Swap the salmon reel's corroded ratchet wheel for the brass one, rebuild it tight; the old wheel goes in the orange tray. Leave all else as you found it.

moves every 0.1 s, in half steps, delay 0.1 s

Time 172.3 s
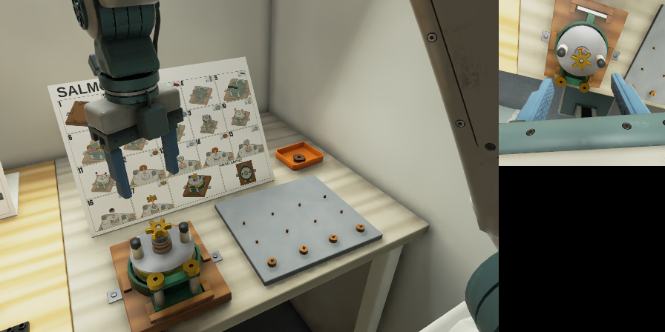C533 R463571351500600500566500575070e511470291

hold
hold
hold
hold
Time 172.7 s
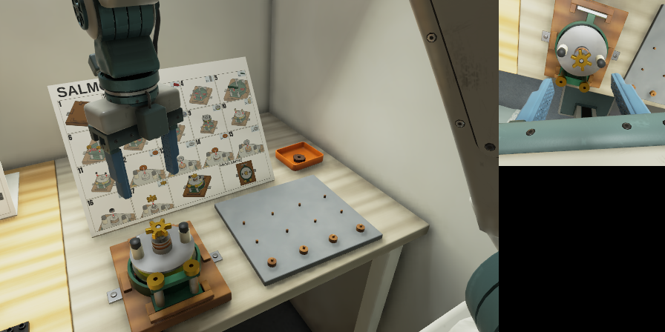C533 R463571351500600500566500575070e511470291

hold
hold
hold
hold
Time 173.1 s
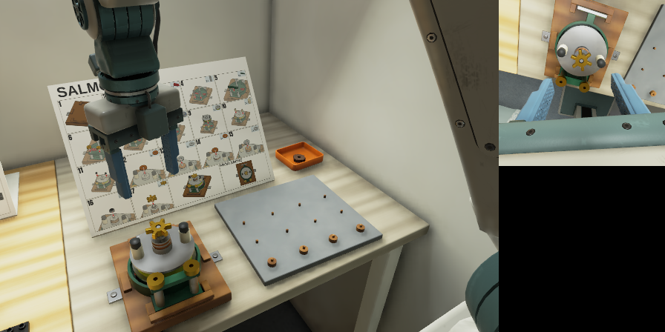C533 R463571351500600500566500575070e511470291

done
